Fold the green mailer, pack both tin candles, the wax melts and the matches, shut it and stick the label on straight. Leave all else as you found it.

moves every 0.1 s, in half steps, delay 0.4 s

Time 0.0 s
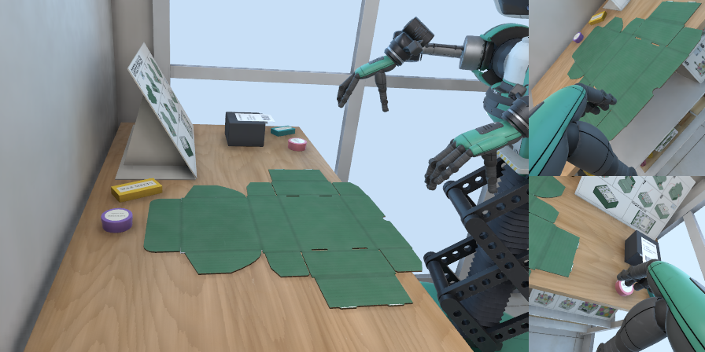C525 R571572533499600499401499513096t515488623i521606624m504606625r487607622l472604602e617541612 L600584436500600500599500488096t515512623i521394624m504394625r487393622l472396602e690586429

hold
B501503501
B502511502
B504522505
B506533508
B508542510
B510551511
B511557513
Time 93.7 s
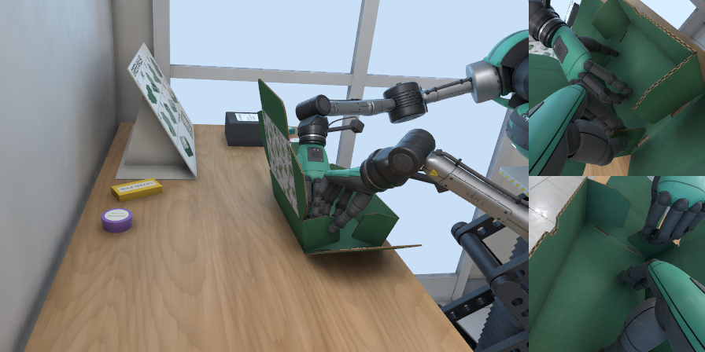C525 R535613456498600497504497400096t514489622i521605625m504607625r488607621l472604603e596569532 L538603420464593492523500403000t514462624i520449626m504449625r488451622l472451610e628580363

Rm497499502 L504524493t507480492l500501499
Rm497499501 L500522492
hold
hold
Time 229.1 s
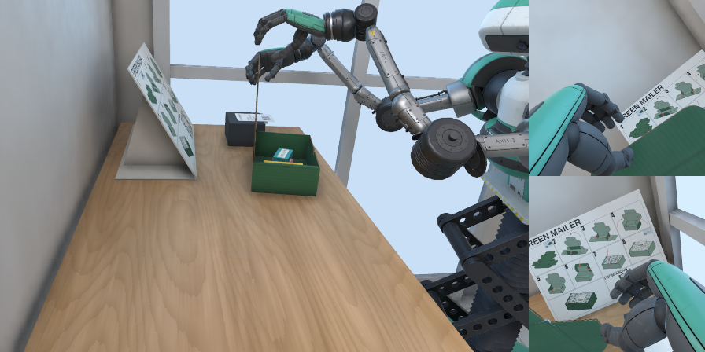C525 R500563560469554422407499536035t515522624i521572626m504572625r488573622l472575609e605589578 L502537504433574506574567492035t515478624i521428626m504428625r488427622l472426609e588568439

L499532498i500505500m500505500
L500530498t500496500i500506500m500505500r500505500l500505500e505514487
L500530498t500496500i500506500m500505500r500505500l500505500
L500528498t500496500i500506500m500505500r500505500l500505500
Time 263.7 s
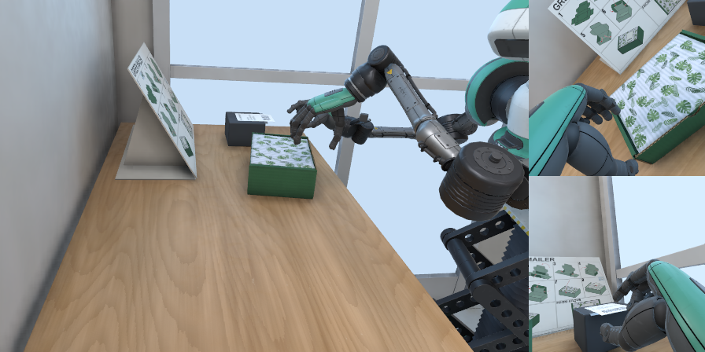C525 R528594566409528469459423549019t515523625i515570626m506543574r490540567l478539560e662602593 L533583479492600501599508487064t515493624i521413626m504414626r487413621l472411609e586566398

R485504521536498496500
R488502518530498497500
R493502511517500498500
hold
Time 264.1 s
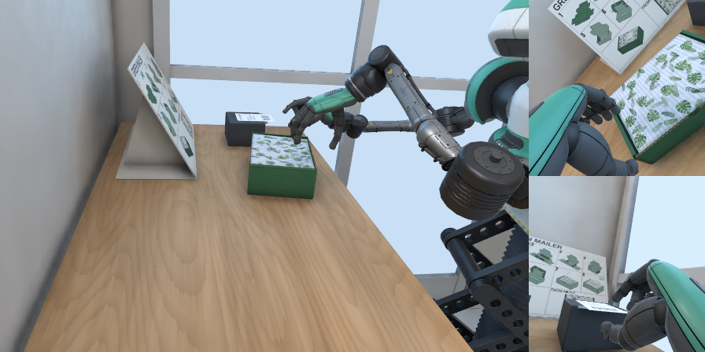C525 R525595570410537476457415531016t515525625i515569626m506543574r490540566l478539560e659597597 L533583479492600501599509487064t515493624i521413626m504414626r487413621l472411609e587566398

hold
hold
hold
R502498499
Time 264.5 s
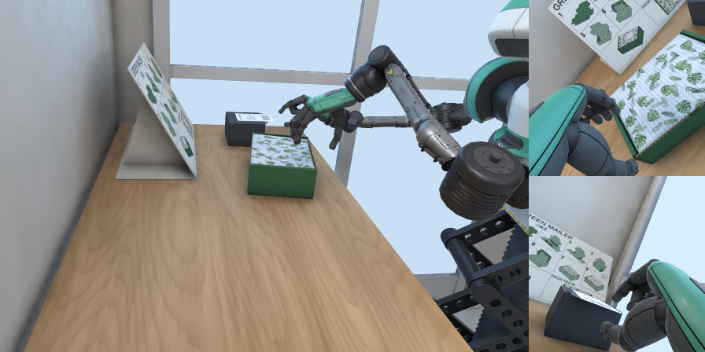C525 R522596575412544484454412510016t515525624i515569626m506543574r490540566l478539560e658595598 L533583479492600501599508487064t515493624i521413626m504414626r487413621l472411609e587566398

hold
hold
hold
R473502494t500505500i500494500
R445502489e447524480
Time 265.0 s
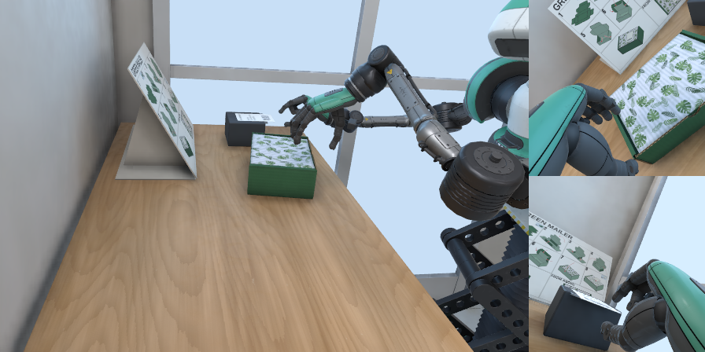C525 R522596574412544485454412510016t515525624i515569626m506543574r490540566l478539560e658594598 L533583479492600501599508487064t515493624i521413626m504414626r487413621l472411609e587566398

R440502486t500505500
R455500490t500505499i500495498
R477500495t500501500i500499500
hold
hold
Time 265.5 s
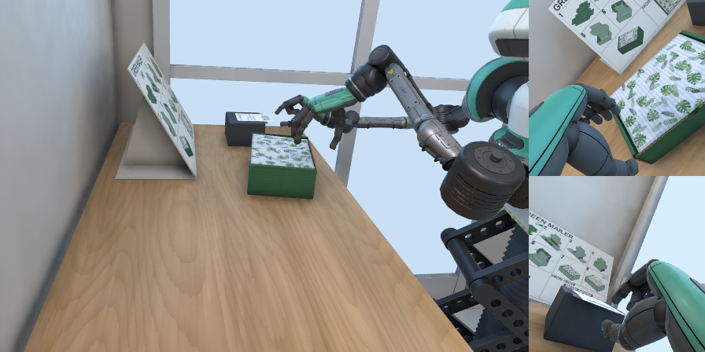C525 R517597573411544484454412510011t515528624i516565626m506543574r490540566l478539560e653597596 L533582479492600501599509487064t515493624i521413626m504414626r487413621l472411609e587566398

hold
hold
hold
Rt500505500i500494500
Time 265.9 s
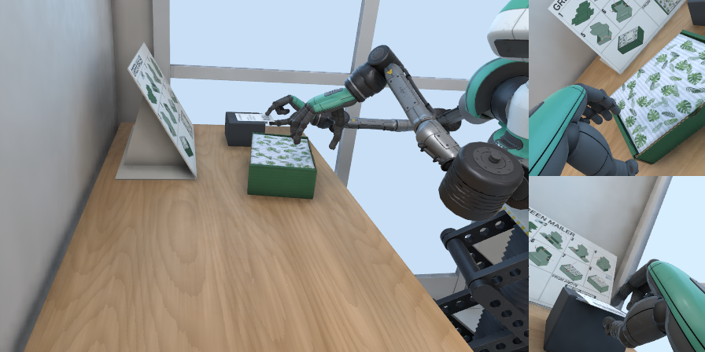C525 R511597572412544484454412510007t515531624i516563626m506543574r490540566l478539560e647599593 L533582479492600501599509487064t515493624i521413626m504414626r487413621l472411609e586566398

hold
Rt500505500i500493500
Rt500505500i501493500
Rt500504500i501493499
Rt500505500
Rt500505500i500498499
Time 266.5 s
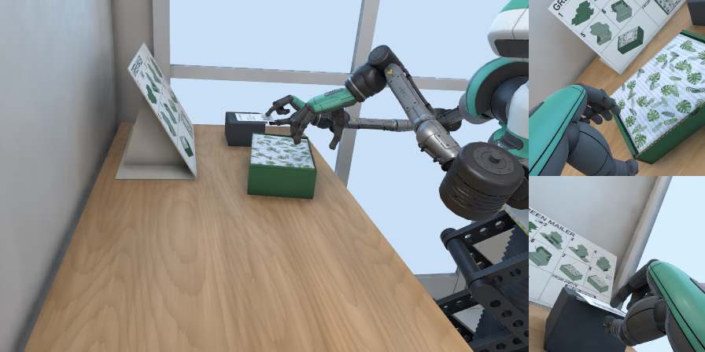C525 R511597572411544485454412510002t515533624i516559626m506543574r490540566l478539560e647599593 L533583479492600501599508487064t515493624i521413626m504414626r487413621l472411609e586566398

Rt500506500
R500490500t500505498i501493498
R500476502t501509496i502486495m500500497r500501498l501501498
R503456503500500498500t501512494i503481493r500500497
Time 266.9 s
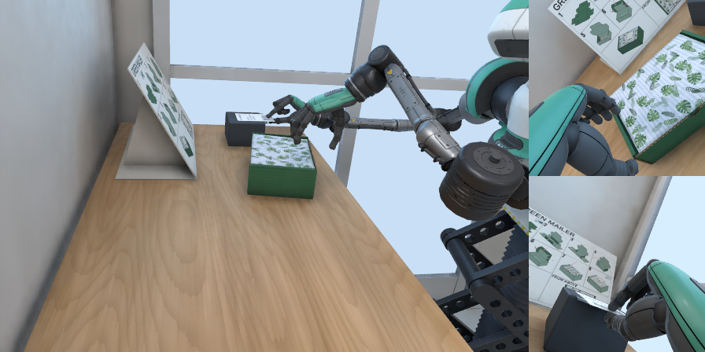C525 R511597572411544485454412510000t515537625i516554626m506543574r490540566l478539560e647599593 L533583479492600501599508487064t515493624i521413626m504414626r487413621l472411609e586566398

R513440505501500496500t501513495i503484494m501500497l501501497
R525424506501500494500t501513495m501500497r500500497
R533414508502500492500m500500497r500500497l500500498
R537408509502500492500m500500497r500500497l500500498
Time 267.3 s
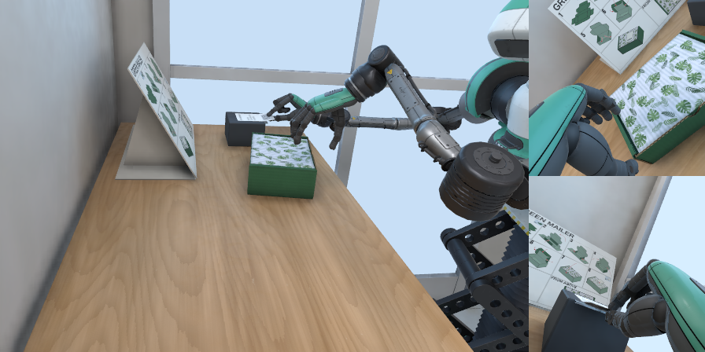C525 R511595572411544484454412510000t515540625i516553626m506543573r490540565l479539559e647597595 L533583478492600501599508487064t515493624i521413626m504414626r487413621l472411609e586566398

R537406509502500492500m500500497r500500497l500500498
R530424505t501511496i500489495m500500497l500501498
R516458504t501510497i500490496m500500497r500501497l500501498
Rt501508497i500492497m500500497l500501498
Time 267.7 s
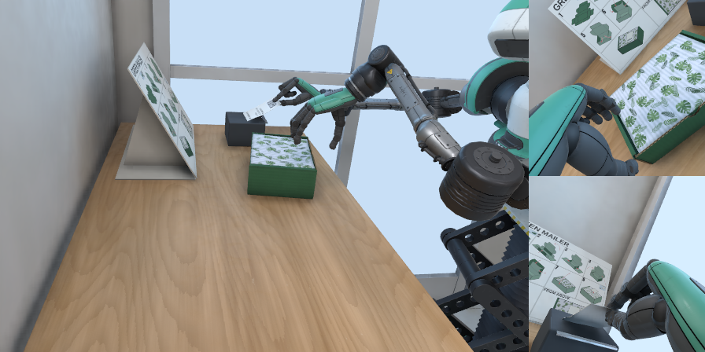C525 R515581573413547485451413509000t515540624i519550625m507543569r490540562l479540556e649581603 L533582479492600501599509487064t515493624i521413626m504414626r487413621l472411609e586566398

R498500500t502506498i501494498m500501498l500501498
Rt502505498r499501499
R491500477499504504500i501494498m500501501r499502500 L493498503500508500500t500493501i500505500m500506500r500506500l500507500
R478502437499508512500l500500501e456544486 L482496506500522500500t500488501i500510500m500511500r500512500l500512500
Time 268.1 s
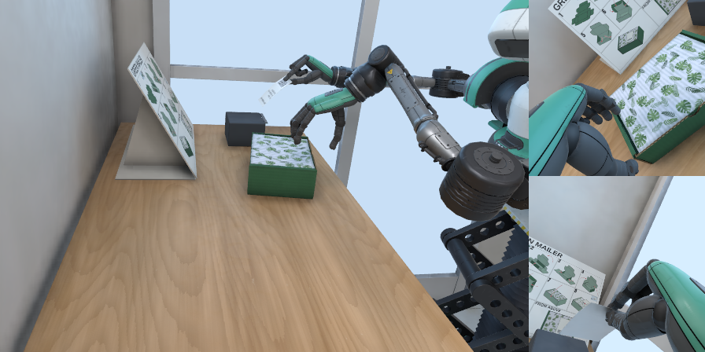C525 R521567574415550485448415508000t515540624i517550625m506543565r491540559l479541553e654567607 L533582478492600501599509487064t515493624i521413626m504414626r487413621l472411609e586566398

R473504403498510516500t502507498e436564475 L471496510499532498500t500488500i500511500m500512500r500512500l500512500
R483500389499510514500 L467498511499534498500t500490500i500512500m500513500r500512500l500512500
R497498388500510508500t501506499 L466498513499536498500t500490500i500512500m500506500r500510500l500505500
R508494387501508506500l501499500 L470496514498536500500t500496500i500506500m500506500r500505500l500505500
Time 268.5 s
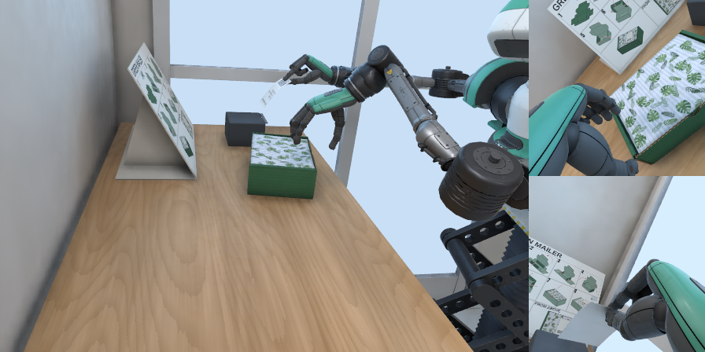C525 R520567573414549486449414509000t515540624i517551625m506544564r490542557l478542552e653568607 L532582479492600502599509485062t515492624i521414626m504415626r488414621l473413609e586566398

R514492388501508504500 L470494514498536500500t500496500i500504500m500504500r500504500l500503500
R518492389501506502500e439540451 L468496513500536498500t500497499i500503499m500503499
R518494389500506498500e438532449 L466496513500536498500t500492498i500506499m500503499
R518496389501504496500t502507498e436530440 L468498513499536498500t500498500i500501500m500501500
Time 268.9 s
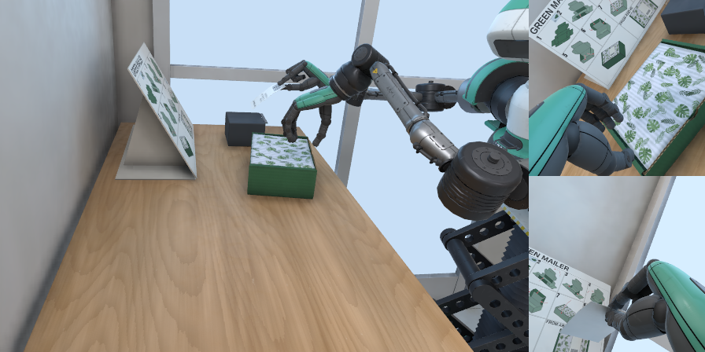C525 R517566553409541492458410513000t515540624i517551625m506545565r490543558l478542552e641580601 L526582481494600502593506463033t515478625i521429626m504430626r487429621l473428609e586566399

R515504393500504492500t502506498e435530434 L470496514498536500500
R510514402499504485500e438526430 L468496513498536500500
R506530421500504484500e454522440 L466496513498536500500m500499500
R503548451501502488500 L466496513499536498500i500499500
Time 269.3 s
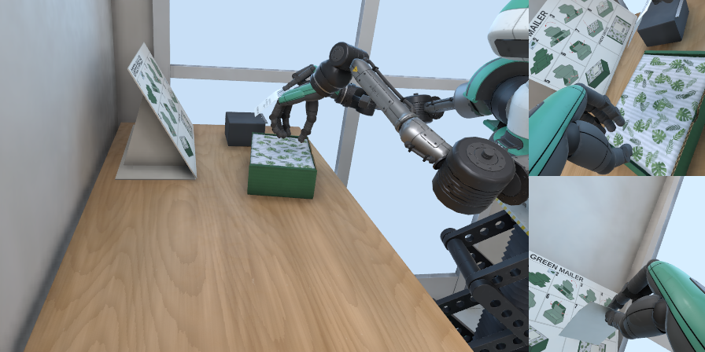C525 R520565531408540497460410515000t515540624i517551626m506545565r490543558l479541552e628589592 L520581484496600502580504440022t515472624i521435625m504434625r488433621l473431609e585566403

R507560479499502494500 L468496513499536498500
R513564495 L470496516498536500500
R521558499 L477496511498528500500
R523552499500500498500e524514512 L488498506500514500500
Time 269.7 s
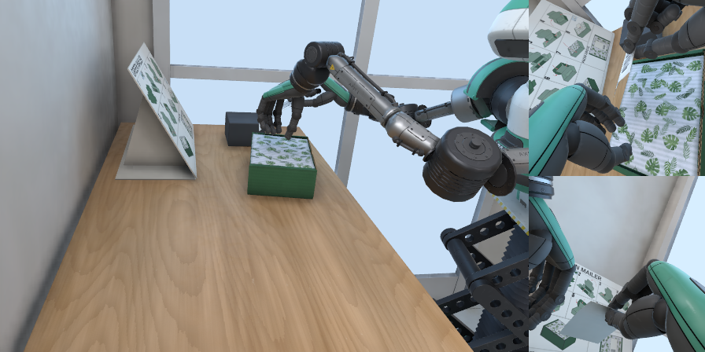C525 R522568511412547499453413517000t515540624i517551626m506545565r490543558l479541552e617594578 L513581486498600502563502422023t515472625i521434625m504434625r488433621l473431609e583563411

R523544499
R520538501501500496500
R518534500
R512528501499500496500
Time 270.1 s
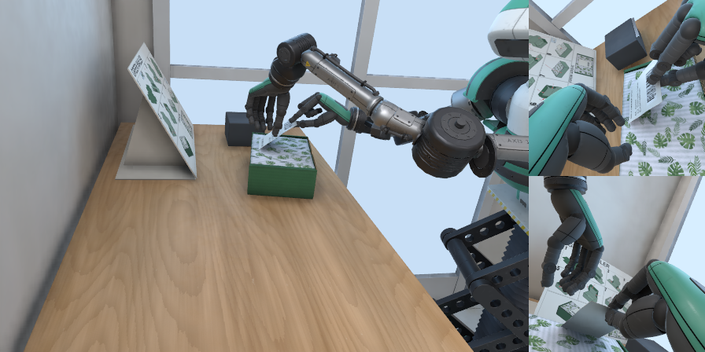C525 R524580508413550500451415518000t515540624i517551626m506545565r490543558l479541552e620600576 L507580489500600501542501409024t515472625i521434625m504433625r488433621l473431609e581559423

R508522500499500496500
hold
hold
hold
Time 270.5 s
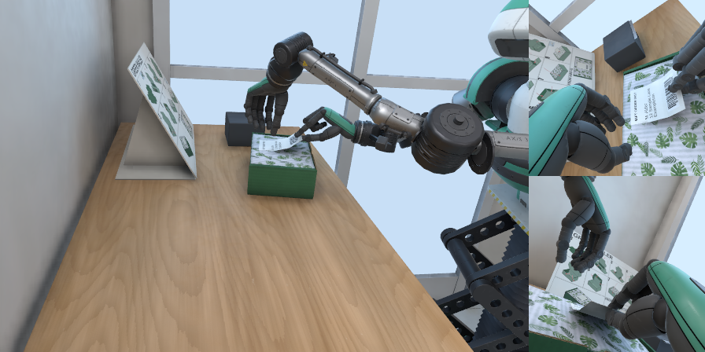C525 R528588508414551500449416517000t515540624i517551626m506545565r490543558l479541552e623602578 L507580489500600501541501409024t515472625i521434625m504433625r488433621l473431609e581558424

L506518534
L515538569
L518550588
L516548580
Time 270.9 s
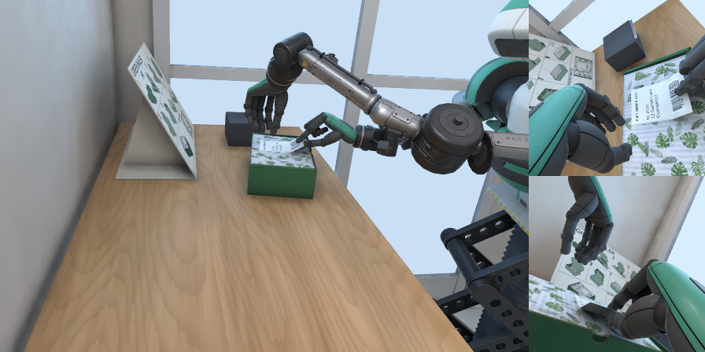C525 R529592508415553500448417518000t515540624i517551626m506545565r490543558l479541552e624603578 L507580489500600501541501409024t515472625i521434625m504433625r488433621l473431609e581558424

L512542554
L507536530
L502530511
L501528504
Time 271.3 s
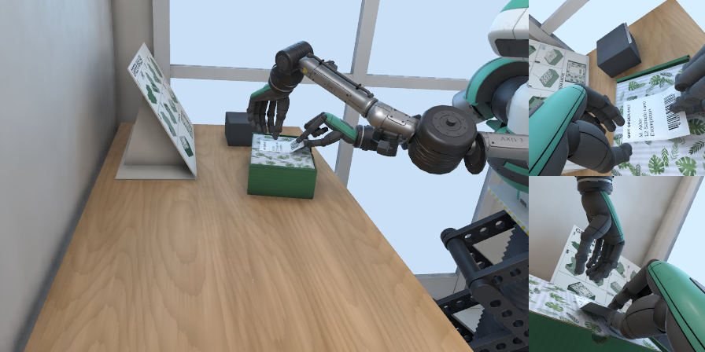C525 R529592508415553500448417518000t516540624i517551626m506545565r490543558l479541552e624603578 L509585498500600501541501409024t515472625i521434625m504433625r488433621l473431609e581561430

L502518500
Rt502507498
Rt502508497i501492497
Rt502510496i501490496m500500499r500500499l500501499 Lt501501500
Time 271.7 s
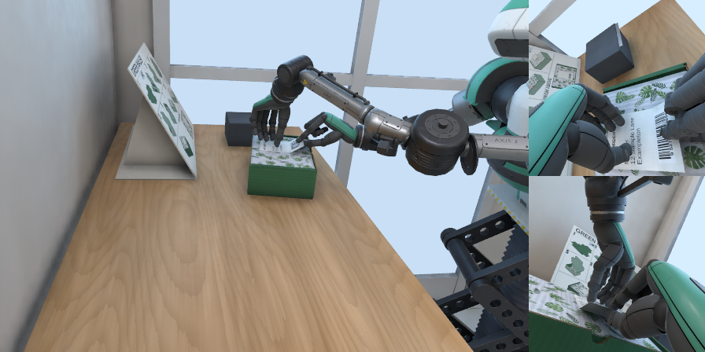C525 R529592508415553500448417518000t516540624i517551626m506545565r490543558l479541552e624603578 L510594508500600501541501409024t515472625i521434625m504433625r488433621l473431609e582564434

Rt501508497i501492497
R502494500t501503499i501498499l500500499
R502490500t500499500i500501500m500500501r500500501l500499501 L500514498i501500500
R504488501t500499500i500502500m500500501r500500501
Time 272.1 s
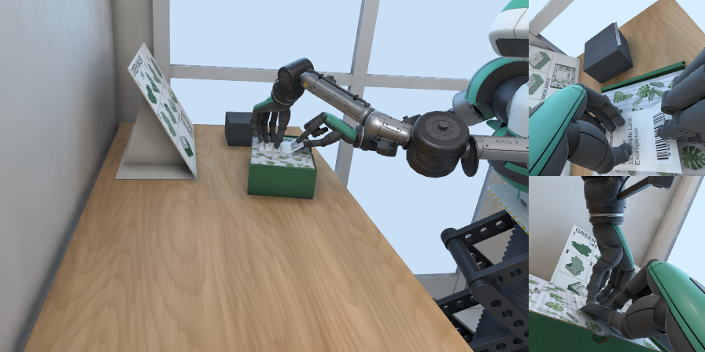C525 R529592508415553500448417518000t516540624i517551625m506545565r490543558l479541552e624603578 L511595508500600501541501409023t514472624i521434625m504433625r488433621l473431609e582564434

R508486500t500499500i500503501
R512486501t500499500i500504501
R516488500t500496499i499507500m500500501r500500501l501500501
R523490499t500495499i499508500m500499505r500498503l500500502
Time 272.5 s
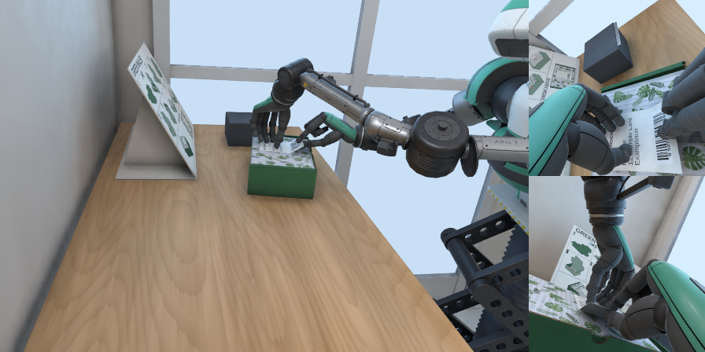C525 R529591508415553500448417518000t516538624i517551625m506545564r490542557l478541552e624603578 L511595508500600501541501409024t514473624i521434625m504434625r488433621l473431609e582565434

R527488500t500497498m500501504r500498504e506494512 Li499499500
R533486499i499504500m500501504r500500502l501498503
R535484498t499502498m500501503r500500502l501498503 Lt495498500m500499501
R527488498r500500502l501499503 Lt495497499i500501500
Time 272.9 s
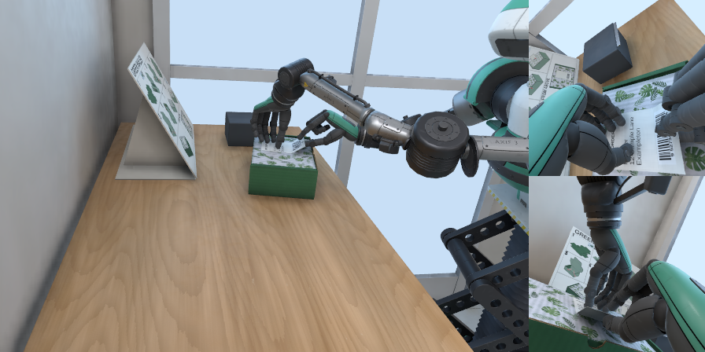C525 R531590509415553500448417518003t515532626i517555626m506545565r490542558l478541553e625602579 L511595508500600501541501409024t517474624i522434625m504434625r488433621l473431609e582565434

Rt499505499m500500502 Lt496493498i500503499m500502499
Rt499506499r500500502l500500502
Rt499507499m500500501r500500502
Rm500499501r500500502l500500502 L497510495t499496500i500503500
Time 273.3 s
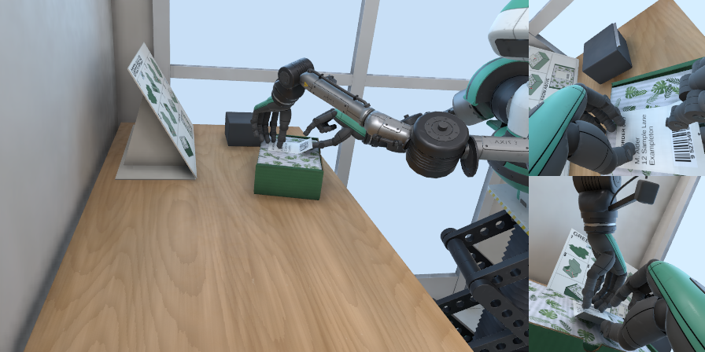C525 R536589508415553500448417518013t516526625i516562626m507545570r490541562l479539556e626602580 L511595508500600501541501409024t520473624i521434625m504434625r488433621l473431609e582565434

L497498495
Rm500499501 L501484496r500503500l500503500e497486493
Rt501500501m500499501 L523484497500504500500t499507502i500497501m500498501r500500501l500501500
L550490495500508500500r500499500
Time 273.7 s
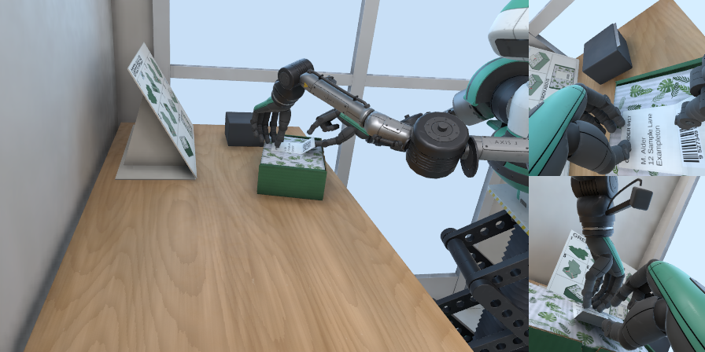C525 R537588508415553500448417518011t515528624i515562626m507545572r490541564l479539558e626602580 L511595508500600501541501409018t516469623i521435624m504435624r488433621l473431609e582565434

L555500494500508500500l500499500
Rr500499501 L531500497t500502500
hold
hold
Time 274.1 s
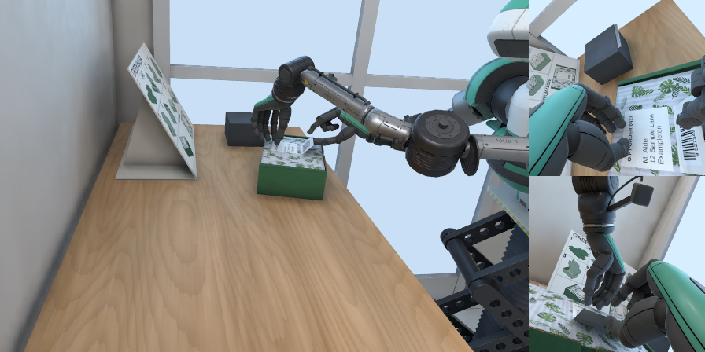C525 R538588508415553500448417518005t514533624i515562626m507544573r490541565l478539560e626602581 L512593508500600501540501409015t515467623i521437625m504435624r488435622l473432609e582564432

R500500500 L520498503500504500500
L538498503500506500500
L533510501
L513522499
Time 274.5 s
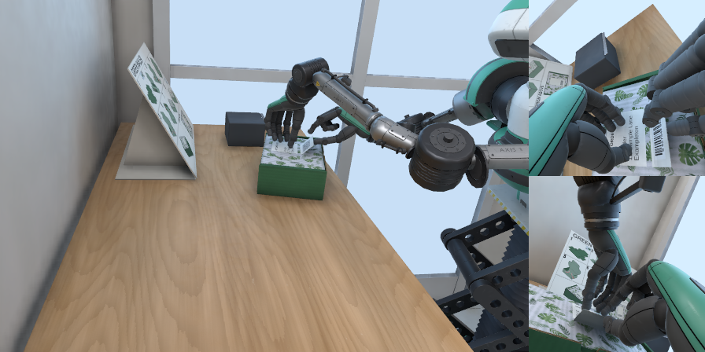C525 R538587508415553500448417518005t515532624i515562626m507543574r490540566l479539560e626602581 L519594507500600501537501407024t515473624i521434625m504434625r487433621l473432609e582567426

L502526500
L500518502
L500518500
hold
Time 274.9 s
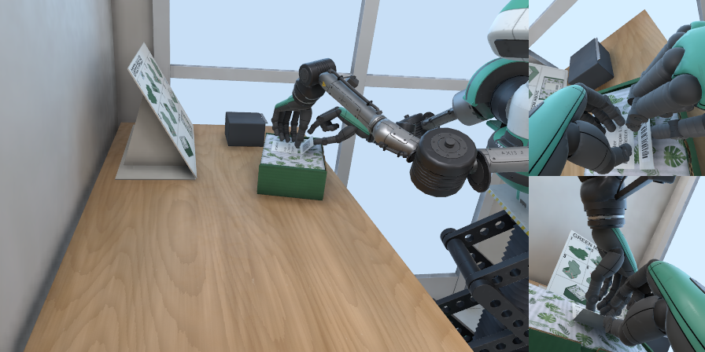C525 R538587508415553500448417518005t515532624i515562626m507543574r490540566l479539560e626602581 L524594508500600501535501406024t515473624i521434625m504434625r487433621l473432609e582569423

hold
R512494509500500498500t500494500i500505500
R526484522499500494500t500489500i500511500 Lt501500501
R527472551499500487500t500487500i500513500
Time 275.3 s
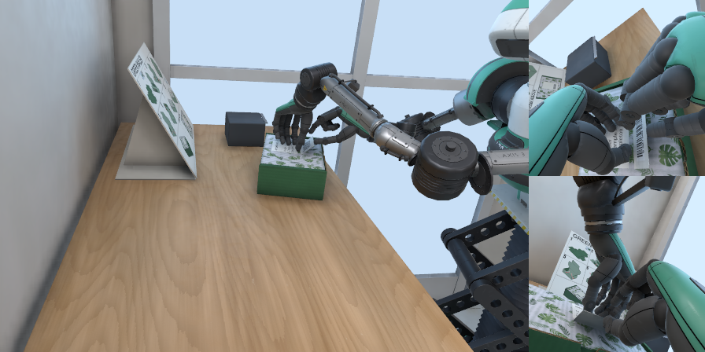C525 R538587508415553500448417518005t515532624i515562626m507543574r490540566l479539560e626602581 L525596508499600501535501406024t514473624i521434625m504434625r487433621l473432609e582570423

R517464578498500481500 L498516501
R505460595497500477500e539426573 L498500501
R497458602498500475500e543414572 L504484501t502501500
R490456604498500475500e549408563 L537482498500500500500
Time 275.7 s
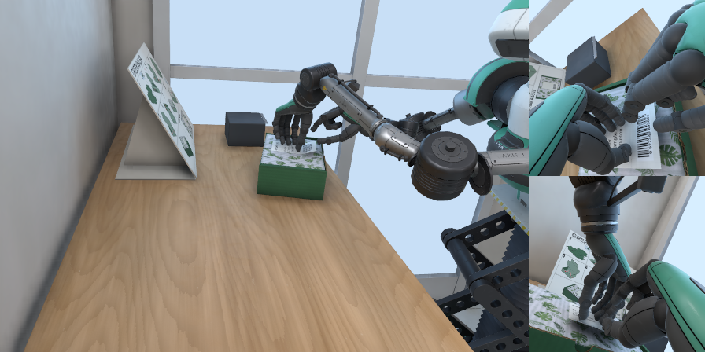C525 R541586510416554500446417518012t515527625i516566626m507543574r490540566l479539560e628601583 L525596508500600501535501406024t514473624i521434625m504434625r487433621l473432609e582570423

R489456602499500477500e554412551 L571492494498500500500t500500499
R489456602499502477500e554416541 L563514492t499500500
R488460596497502479500 L528528496
R489474563497500485500 L500528500
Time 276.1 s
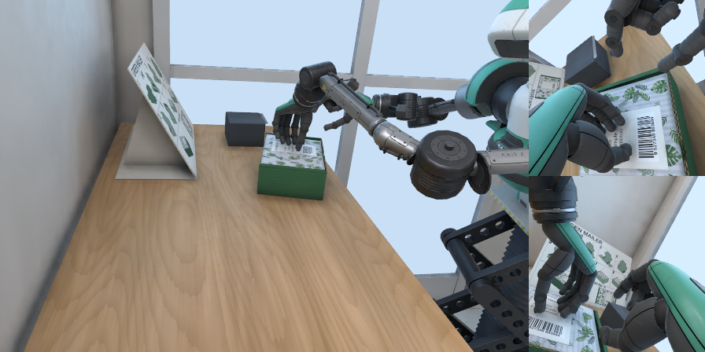C525 R543580525424564499437425519026t515519624i515575626m507543574r490540566l479539560e636588596 L524595508500600500535500406024t515472625i521433626m504434625r487433621l473432609e582570423

R494492525 L498522501
L498522500
hold
Lt500499500
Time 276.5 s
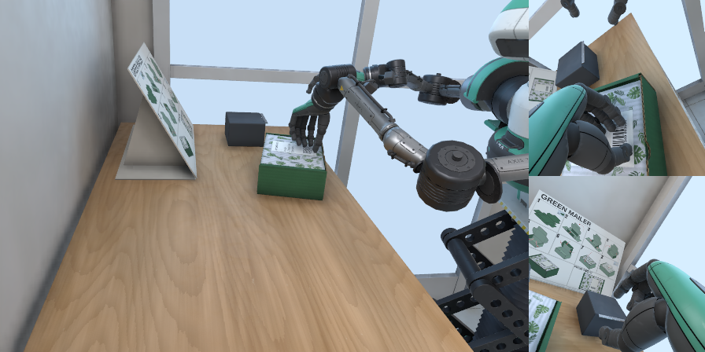C525 R541572546435576499425436519026t515519624i515576626m507543574r490540566l479539560e646571605 L535595507500600500535500406024t515473624i521433626m504434625r487433621l473432609e583573417

R498502500 Lm500499501
hold
hold
R496502501 Lm500498501
R493502503 Lt500498500i500498500
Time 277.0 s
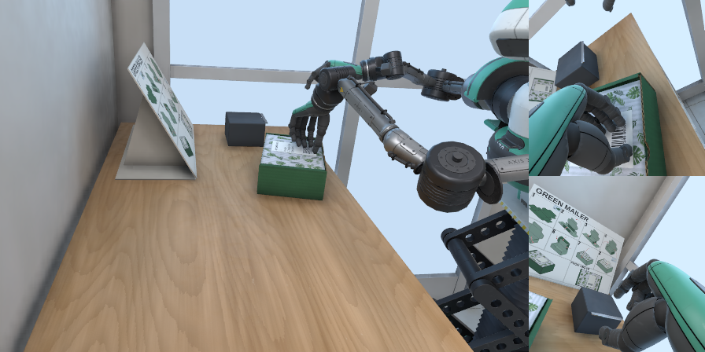C525 R541570551438579498422440519026t515519624i515576626m507543574r490540566l479539560e648569606 L535596507500600500535500406024t515473625i521434625m504434625r487433621l473432609e583573417

hold
R496502501
Lm500498501
Li499499501
L496514499t500505500i499492501m500491502r500494500l500494500
L496496499t500512499i499485500m500483501r500489500l500488500
